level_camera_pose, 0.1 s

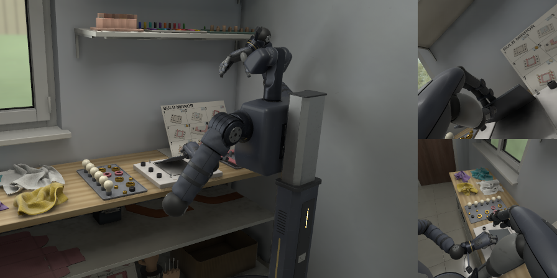R 124 234 1800, -7 87 -49, -99 0 13, 96, tips 15 -12 123, 21 106 124, 4 106 125, -13 107 122, -28 104 102. L -74 631 1857, -47 57 67, 30 82 -49, 0, tips 15 -37 124, 23 -53 125, 6 -52 123, -10 -43 56, -22 -42 51. Base. Camera 1503, 1 28 96, 100 -5 0
R531558700493587451401500513096t500500500i500500500m500500500r500500500l500500500 L481658714453557567530582451000t500500500i500500500m500500500r500500500l500500500 B500500500

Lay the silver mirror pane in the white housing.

L482665714453557568530582452000t501492498i499503499m499504498l501501501
